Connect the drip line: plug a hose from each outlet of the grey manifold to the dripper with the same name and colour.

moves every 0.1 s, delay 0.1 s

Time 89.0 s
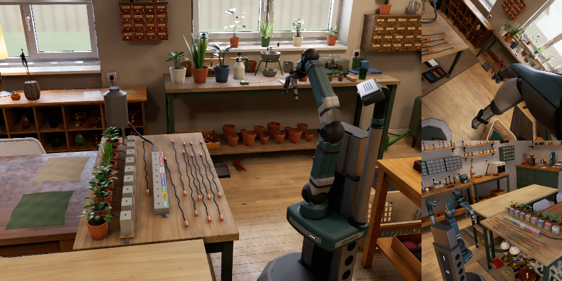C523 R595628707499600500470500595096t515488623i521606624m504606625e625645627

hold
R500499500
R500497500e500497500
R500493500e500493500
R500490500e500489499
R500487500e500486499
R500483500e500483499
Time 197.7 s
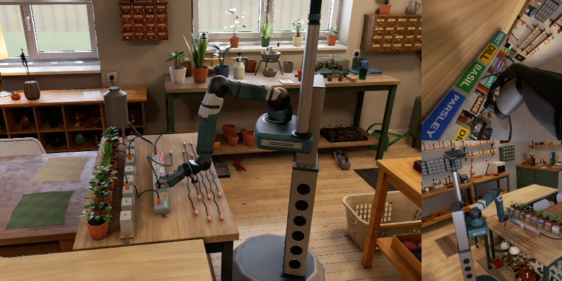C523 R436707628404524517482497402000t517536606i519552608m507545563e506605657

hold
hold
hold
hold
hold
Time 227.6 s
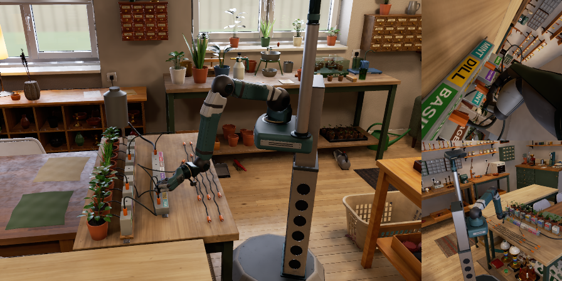C523 R437704612404526508491497400000t518534607i519550608m507545562e510603651

R500505500
Rt501510495i502490493
Rt502511494i503488492
Rt502513492i503487490
Rt502515492i503485489
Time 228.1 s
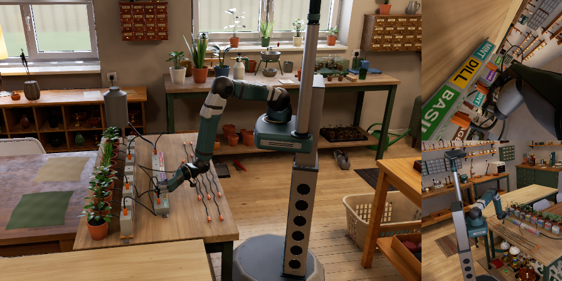C523 R436705611404526508491496400000t517534607i519550608m507545562e510604650

Rt502516490i504484487
R503503501
R506503502500500499500t502515491i503485488
R508504502499500499500t502514492i503486489
R506507501i503487490
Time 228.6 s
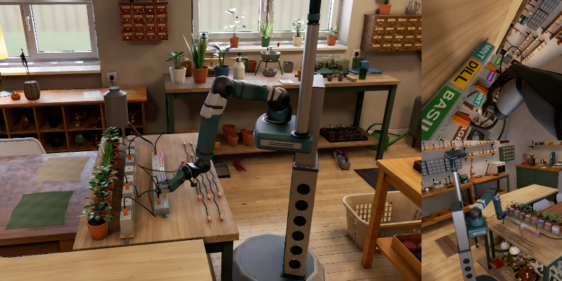C523 R437705612404526508491496400000t517534607i519550608m507545562e510604650

R503511501t502513493
R502513502i503487490
R502514502t503512493
R502513502
R503514502i503487491
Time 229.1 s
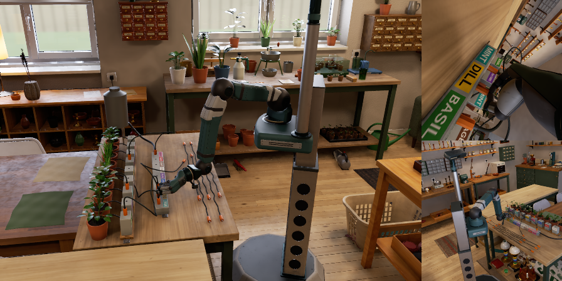C523 R438707612404526507491495401000t516535607i519550608m507545562e509606650

hold
hold
hold
hold
hold
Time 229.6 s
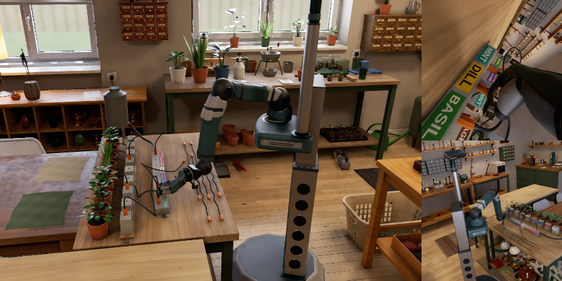C523 R438707612404525507491494401000t516535607i519550609m507545562e509606650

hold
hold
hold
hold
hold
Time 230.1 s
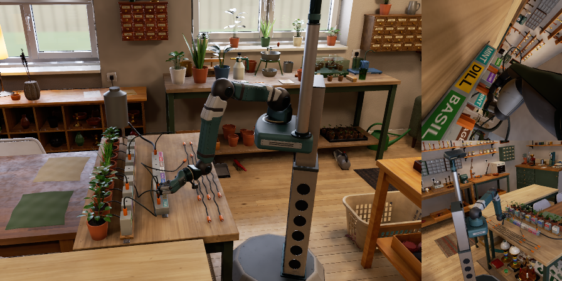C523 R438707612404525507491494401000t516535607i519550609m507545562e509606650

R502512502
R501504501t503509495i502491493m500500502
R501496500t502501498i500503497
R506494499501499499500t501492500i498516499m500497507
R512492499t500490500i498519500m500499506
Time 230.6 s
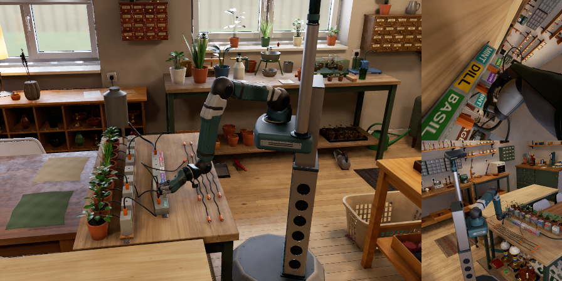C523 R439706612404527507491496400000t517534607i519552607m507545564e510604650

R518491499500498501500t500490501i498516501
R519487499500498501500t500495500i499507500m500501506
R513478499500499499500
R505466500499500498500
R501454500499500498500
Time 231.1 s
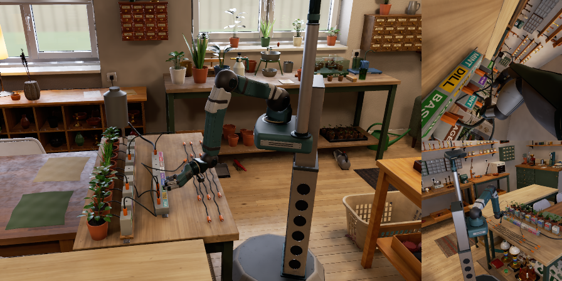C523 R446698611404528504494496400018t517524607i517570608m507544574e514597650

R500446502498501497500
R500441509497503493500
R501441518495506489500
R503455532492510484500
R505473544490514480500
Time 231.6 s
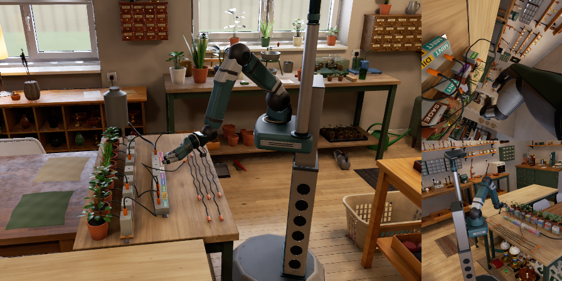C523 R448668618410544509485489402018t517524607i517570608m507544574e530566664

R504485550488517478500
R504491552488519478500
R504494555488520480500
R505496558489521481500
R505498561489523483500
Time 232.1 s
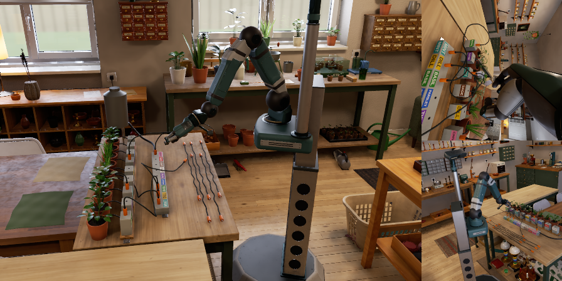C523 R451664643435573520452482414018t517524607i517570608m507544574e540556677

R505498564489524484500
R505499564489525485500
R504499564489525487500
R505500565490526488500
R506501567490526489500
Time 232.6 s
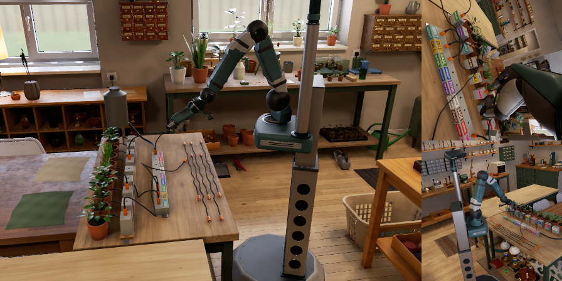C523 R455664674468592524417485447018t517524607i517570608m507544574e548550689

R506503568490526490500
R506509566491525492500
R505526557493521494500
R503544544495516496500
R501558526498509498500
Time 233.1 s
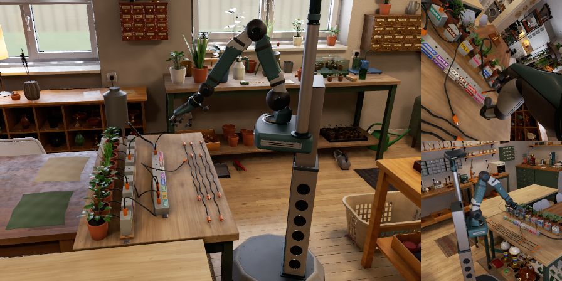C523 R460671704491598516401493488018t517524607i517570608m507544574e547550697

R500563513499504499500
R500562506
R500557504500501500500
R501551503500501500500
R501544502500501500500
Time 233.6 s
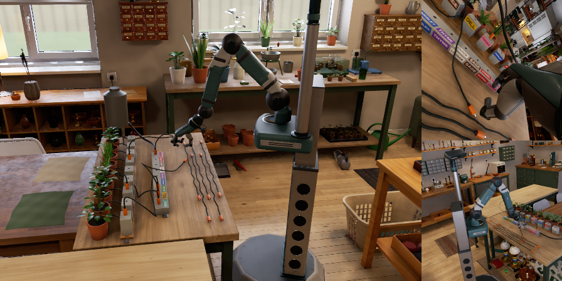C523 R460702709495599515400495495018t517524607i517570608m507544574e522566702

R501536501500501500500
R500529501
R500522501
R500516501500500500500
R501508500
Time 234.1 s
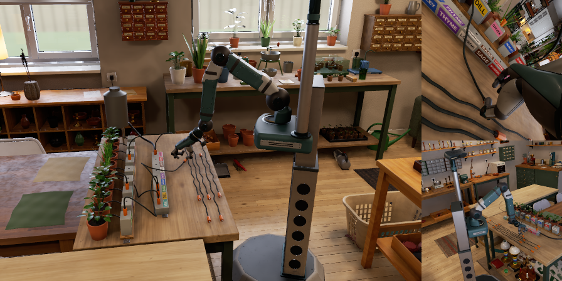C523 R460719710495599514400495496018t517524607i517570608m507544574e509580705

R500502500
R500500500
hold
R500501500499501500500t500505500i500495500
R501508500498502500500
R502514501498503500500i500495500
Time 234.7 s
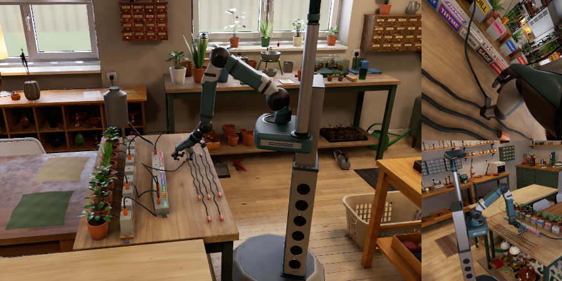C523 R460720710495599514400495497017t517524607i517569608m507544574e508582705

R502513501498502500500i500495500
R501508500t500501500i500495500
Rt501502500i501495500
R500502500500500500500t501503500i501495500
Rt501504500i501495500
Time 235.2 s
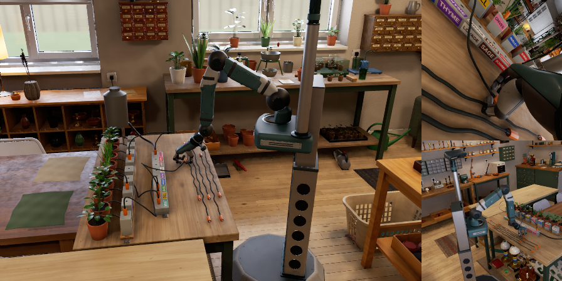C523 R461725710496599512400496500008t517529606i518561608m507544574e505586705

Rt501505500i500495500
Rt501500500i500495500
Ri501495500
Ri501495500
Ri501495499
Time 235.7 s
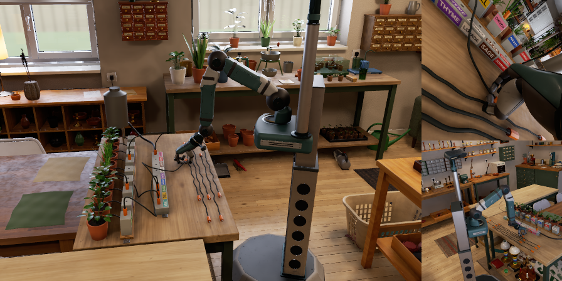C523 R461725710496599512400496500003t517531606i519554608m507544574e505586706

Ri500495498
Rt501505499m500499499
Rt502512495i502492494m500500497
Rt502518492i503487490
Rt502518491i503485489m500500497
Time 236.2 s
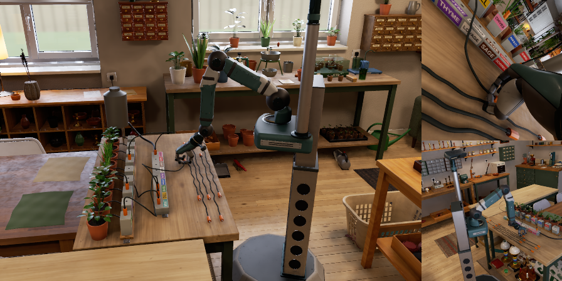C523 R461725710496599512400496500000t517534606i520549607m507544572e505587705

Rm500500497
Ri504484488m500500497
Rt503517490m500500497
Rm500500497
R500500500m500500497
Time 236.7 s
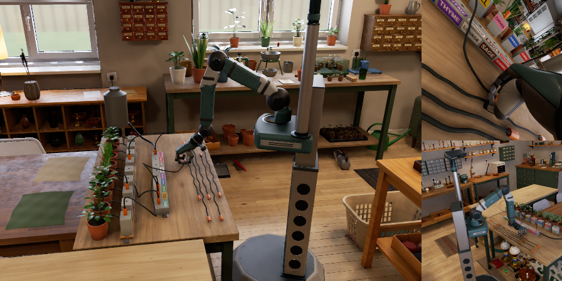C523 R461725710496599512400496500000t517535606i519549607m507544567e505587706

Rm500500497
Rm500500497
hold
Rm500501498
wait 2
R500500500t502515492i503487490m500500501
R500499500t501506497i501500496m499500502
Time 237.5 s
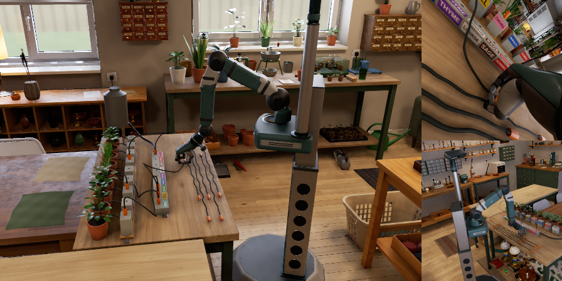C523 R461725710496599512400496500000t517535606i519549607m507545563e505586705

Rt500493500i498515500m499500506
R500499500t500490501i497520500m500499507
R500495500t500486503i497520501m500500506
R500491500t500490501i499510500m500500505
R500489500t500495500i500502500m500499504
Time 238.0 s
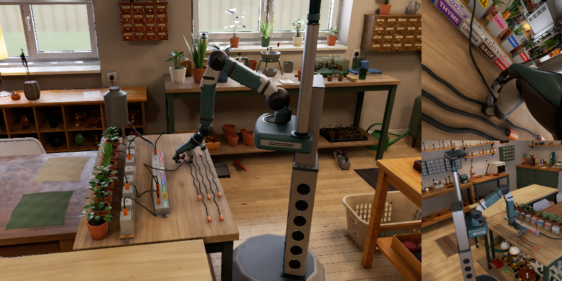C523 R461724710496599512400496500015t517526607i517568607m506544570e506586705

R500490500t500500499m500499503
R499494500
Rt500502500
R500500500
hold
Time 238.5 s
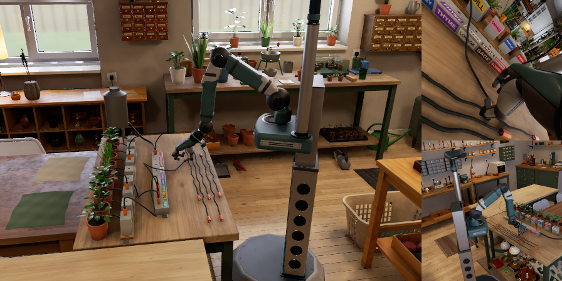C523 R460720710496599512400496500018t517523607i517570607m506543574e508582705

hold
hold
hold
R500500501
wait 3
R500500505500501500500
R501500510499503500500
R501500511499504500500
R501500508499503500500
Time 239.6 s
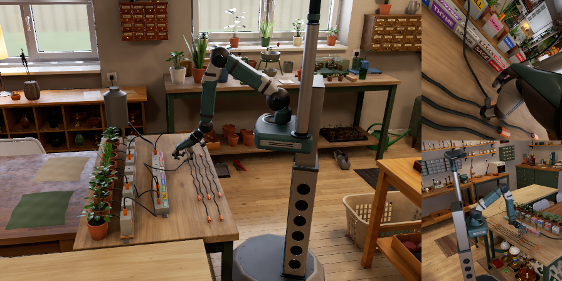C523 R461720713496599511400496503018t517524607i517570607m506543574e508582707

R500500505
hold
hold
hold
R501507500t500504500i500495500
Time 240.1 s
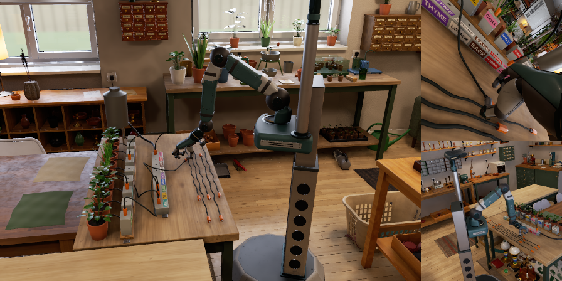C523 R461720714496599511400496505018t517524607i517570607m506543574e508582708

R501514500
R500513500i500495500
R500508500t500502499i500495500
Rt500502499i500495500
Rt500498500i501495500
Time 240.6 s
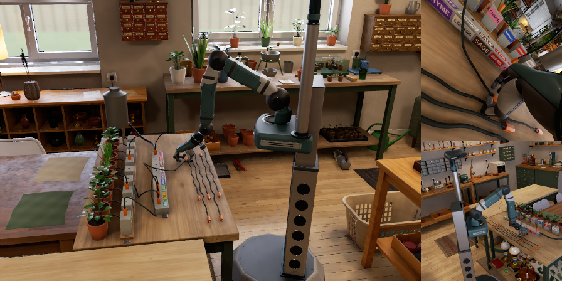C523 R461725714496599511400496505010t517528606i518563608m506543574e506586708

Ri501495500
Ri501495500
Ri500495500
Ri500495500
Ri500495500
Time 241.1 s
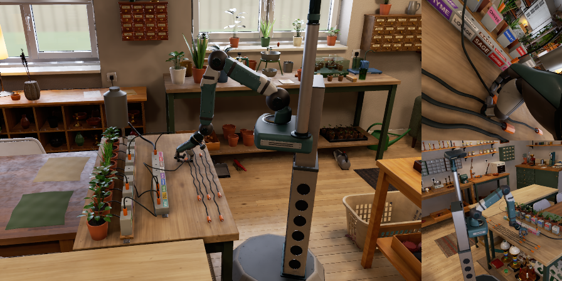C523 R461725714496599511400496505008t517526606i519556608m506543574e506586708

Ri501495500
Ri501495499
Ri501495499
Rt500502500i500498499
Rt501508498i501494496m500500498
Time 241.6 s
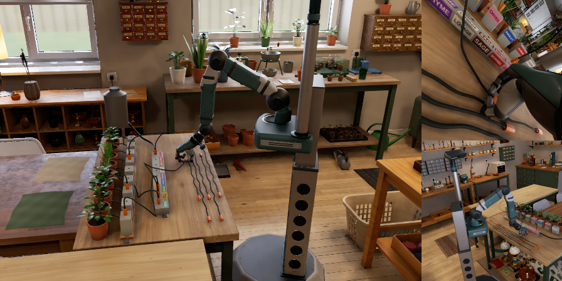C523 R461725714496599511400496505004t517527606i520549607m506543574e506586708

Rt500504501i500499499m500500501
Rt500501501i500499500m500500501
Rt501506498i502492495m500500499
Rt501512494i503487490m500500497
Rt502516493i504485488m500500497
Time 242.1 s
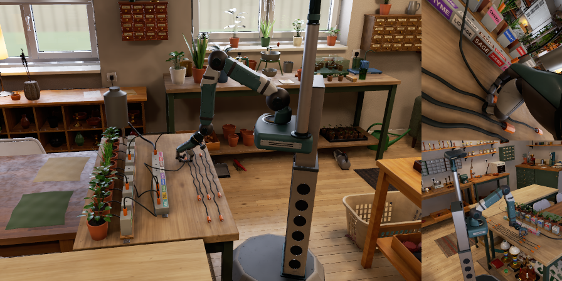C523 R461725714496599511400496505000t517532606i520548607m506543573e506586708

Rt502515492m500500497
Rt502515492m500500497
Rt502515491i504484487m500500497
Rm500500497
hold
R500500500m500500497
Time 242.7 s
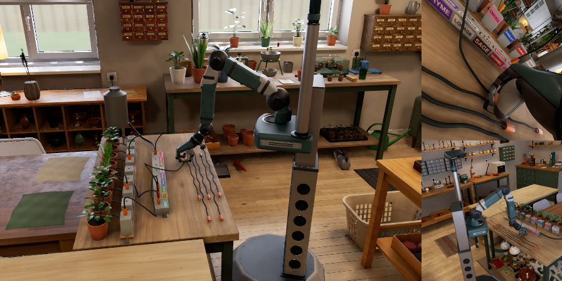C523 R461725714496599511400496505000t517534606i519549608m507544568e506586708

R500493499499501501500
R499484499498502503500m500500497
R498472499497505504500t502511494i503487490m500500497
R498462498495506505500t501507496i502490493
R498451498493508506500t501506497i502491494m500501498
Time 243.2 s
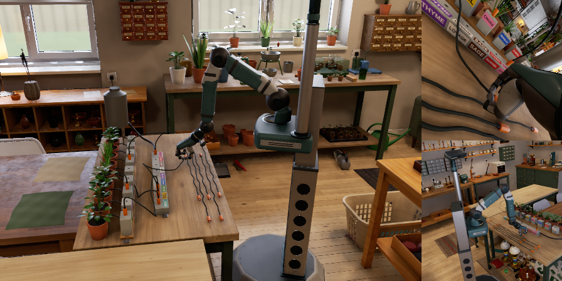C523 R460718714493599509401492509000t517534606i519549608m507544564e509581708

R498443497492510508500t501506496
R498439497491510509500t501507496i502490493m500501500
R497438496491510509500t502509494i503489491
R494439494490509509500t502510494i503487490
R490440490489509509500t502512493i503486489
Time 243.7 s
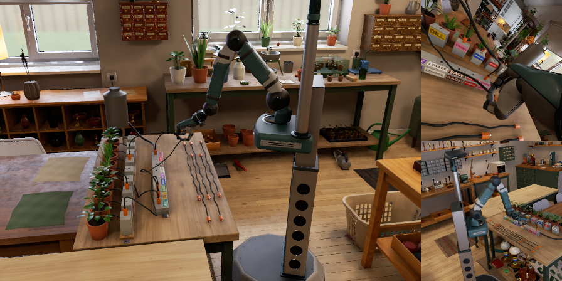C523 R458686711478597495406480529000t517534607i519549608m507545562e534557703

R483444483488507510500t502514491i504485487
R477449477487506511500t502515490i504483486
R471455472485505511500
R469458469484504511500
R468459467484503511500
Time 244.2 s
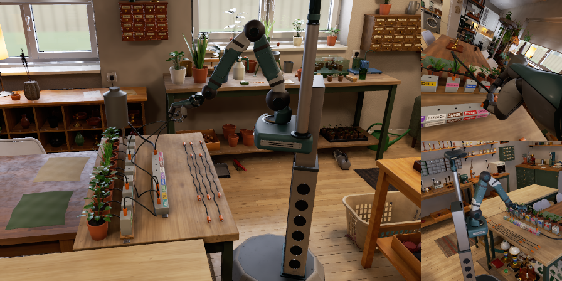C523 R448660702461589478414473544000t517535606i519549608m507545563e546551698

R467460466483503511500
R465465465481503510500
R463471463479502511500
R460482460477502512500
R458493458474502512500
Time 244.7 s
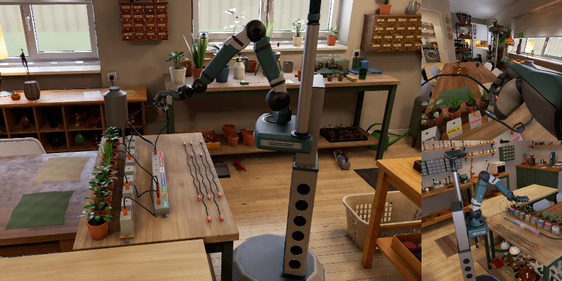C523 R430640683444569454422475558000t517535606i519549608m507545563e545551694

R457501457472501511500
R458507457472500510500
R460515459472499510500
R463525463474499509500
R472542474481499506500
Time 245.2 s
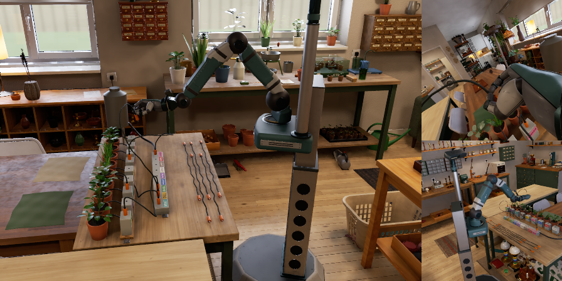C523 R408639660434529431426492567000t517535606i519549608m507545563e523565686

R484556486488499503500
R494561495493500502500
R498558499t502513492i503485488
R499552500499500501500t502509495i503488491m500501499
R500546500499500500500t501505497i502491494
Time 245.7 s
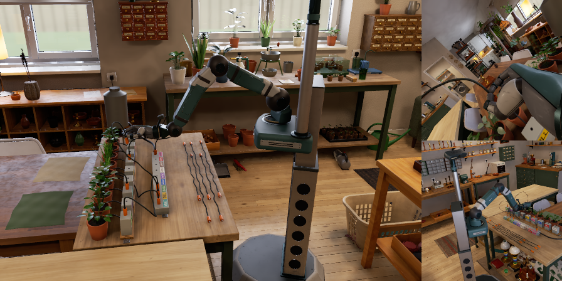C523 R399664651434509426426502567000t517535606i520549608m507545563e504589680

R500541500499500500500
R500536500499500500500i502491493
R500530500m500499501
R500524500499500500500
R500518500
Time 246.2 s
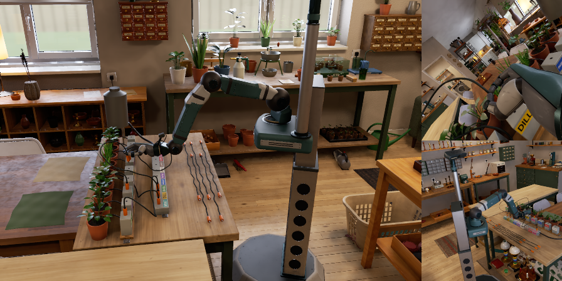C523 R399685651434508426426503567000t517535606i519550608m507546562e497606679

R500513500
R499507500
R500502500
hold
hold
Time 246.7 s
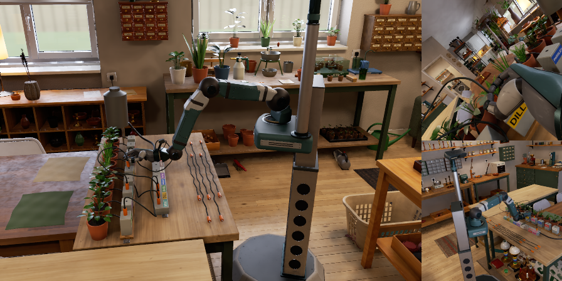C523 R399691651433507426426503567000t517535606i520550608m507545563e496611679

R500500500
hold
hold
R500500499
hold
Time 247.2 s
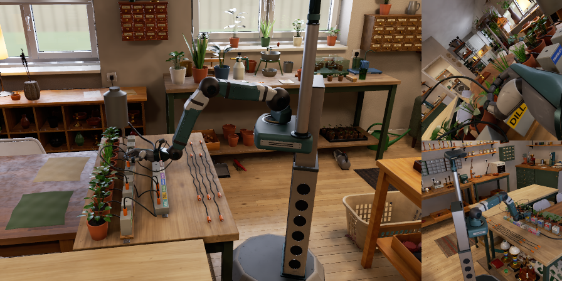C523 R399691651433507426426503567000t517535606i520550608m507545563e496611679

hold
hold
R500500501500500502500
R500500503501500503500
R500501504501501504500
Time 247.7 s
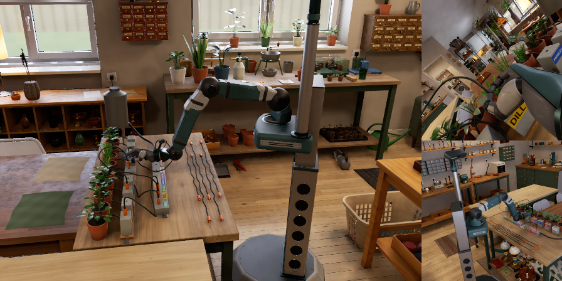C523 R399691651433506426426502567000t517535606i520550608m507545563e496612679

R500500504502501504500
R500501504502501504500
R500501503501500503500
R500502501500500502500
R500501500
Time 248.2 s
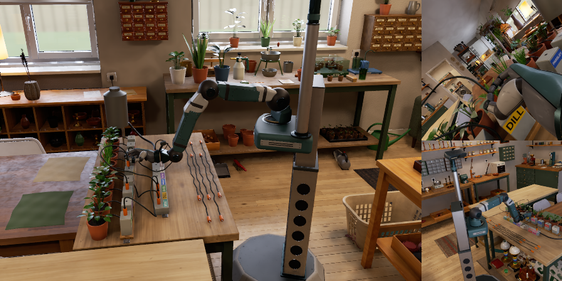C523 R399691653432504427426495568000t517535606i520550608m507545563e495615680

R500502500
R500503500
R500505500
R501505500
R501504500t501507496i502490493
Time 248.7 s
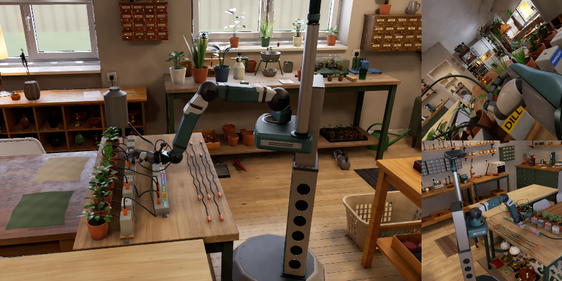C523 R399692653432504427427495568000t517535606i520550608m507545563e495617680

Rt501508495i502488491
Rt502510494i503487490
Rt502512493i503486489
Rt502513492i503484488
R500505499
